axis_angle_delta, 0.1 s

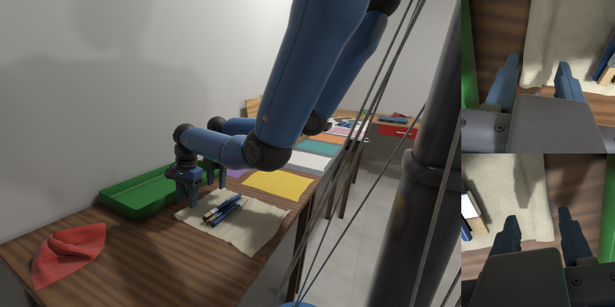R 491 -66 46, 0 0 -100, 100 0 0, 45. L 489 99 45, 0 0 -100, -100 0 0, 43. Base. Camera -2 626 456, 50 -80 -32, -84 -54 4

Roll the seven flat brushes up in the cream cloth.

right position: 0.2 0.0 -1.2; gripper: 4.2
left position: 0.3 0.0 -1.1; gripper: 4.0
base: 0.0 0.0 0.0
